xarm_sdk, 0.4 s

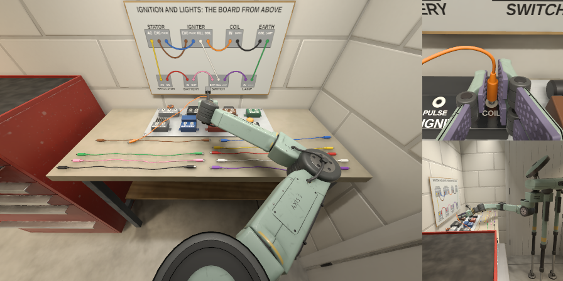R 907 14 76, 93 0 -37, 0 -100 0, 11. Base. Head 0 43. Camera 239 0 436, 73 0 -68, 0 -100 0
arm.set_servo_cartesian([906.9, 13.5, 75.9, -179.8, -68.5, -0.2])
arm.set_gripper_position(79)
base.move(0.0, 0.0, 0.0)
head.move(0.1, 43.0)

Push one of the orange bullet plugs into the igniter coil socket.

arm.set_servo_cartesian([902.2, 14.8, 69.5, -179.9, -64.0, -0.2])
arm.set_gripper_position(8)
